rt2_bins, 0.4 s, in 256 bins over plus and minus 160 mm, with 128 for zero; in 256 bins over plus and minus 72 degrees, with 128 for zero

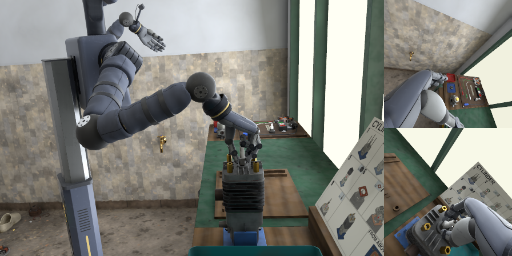R 229 -656 263, -1 0 -100, 96 -29 -1, 14, tips 14 32 124, 24 61 126, 6 61 125, -10 41 58, -21 40 53. L 478 371 555, 64 -54 -54, -44 -84 32, 96, tips 15 12 123, 21 -106 124, 4 -106 125, -13 -107 122, -28 -104 102. Base. Camera -273 -1347 576, 45 86 -26, 88 -48 -7

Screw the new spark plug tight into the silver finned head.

0 128 127 128 128 128 48 255 129 129 127 128 128 128 128 128 128 127 129 127 127 129 127 128 128 128 128 128 128 0 128 128 128 128 128 128 128 128 128 128 128 128 128 128 128 128 128 128
